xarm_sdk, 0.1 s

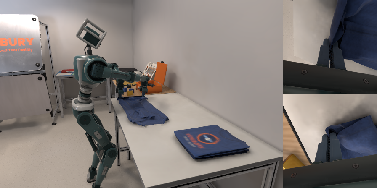R 550 142 27, 2 32 -95, -9 -94 -32, 3. L 308 165 26, 3 32 -95, -9 -94 -32, 4. Base. Camera -135 -1533 581, 35 89 -28, 93 -37 -1
right.set_servo_cartesian([550.4, 142.1, 27.1, -161.4, 0.2, -5.1])
right.set_gripper_position(27)
left.set_servo_cartesian([307.8, 165.0, 25.7, -161.3, 0.1, -5.3])
left.set_gripper_position(34)
base.move(0.0, 0.0, 0.0)

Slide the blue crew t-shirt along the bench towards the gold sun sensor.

right.set_servo_cartesian([551.4, 143.4, 30.1, -161.1, 0.6, -5.1])
right.set_gripper_position(259)
left.set_servo_cartesian([308.0, 167.1, 28.7, -161.2, 0.1, -5.3])
left.set_gripper_position(258)
base.move(-0.1, -0.1, 0.0)
